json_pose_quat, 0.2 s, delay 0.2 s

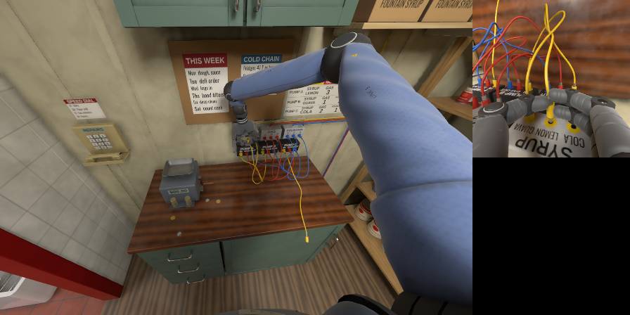R 931 -198 1152, 11 -26 -96, 8 96 -25, 1, tips 0 -14 159, 15 4 160, -15 14 161. Base. Camera 144 -16 1735, 75 -10 -66, -13 -99 0
{"arm": {"position": [0.931, -0.198, 1.152], "rotation": [0.059, 0.033, 0.989, -0.129], "gripper": 0.001, "thumb": [0.000, -0.014, 0.159], "index": [0.015, 0.004, 0.160], "middle": [-0.015, 0.014, 0.161]}, "base": [0.000, 0.000, 0.000]}

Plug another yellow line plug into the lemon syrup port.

{"arm": {"position": [0.940, -0.197, 1.153], "rotation": [0.060, 0.032, 0.989, -0.130], "gripper": 0.000, "thumb": [0.000, 0.000, 0.150], "index": [0.015, -0.006, 0.153], "middle": [-0.015, -0.001, 0.153]}}
